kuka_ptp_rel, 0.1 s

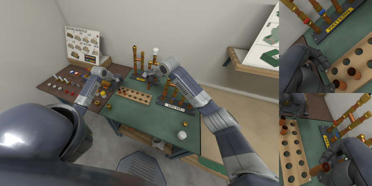R joints -3 68 -57 73 47 -76 15, 537 133 1004, 0 0 -100, 69 73 1, 14, tips 15 33 124, 24 62 125, 6 61 125, -10 41 57, -22 41 51. L joints 69 45 -60 89 46 -73 -9, 530 375 898, 0 0 -100, -99 12 0, 31, tips 15 -24 124, 24 -70 125, 6 -70 125, -10 -41 66, -22 -39 60. Torso joints 589. Base. Head 22 51. Camera 105 31 1445, 59 23 -78, 37 -93 0

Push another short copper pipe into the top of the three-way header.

R: PTP_REL {A1 2.54, A2 1.39, A3 1.64, A4 1.54, A5 1.55, A6 -2.82, A7 -0.63}
R: GRIP(0.4)
L: PTP_REL {A1 0.68, A2 -0.55, A3 -0.28, A4 0.26, A5 -0.11, A6 0.13, A7 -0.47}
L: GRIP(31.3)
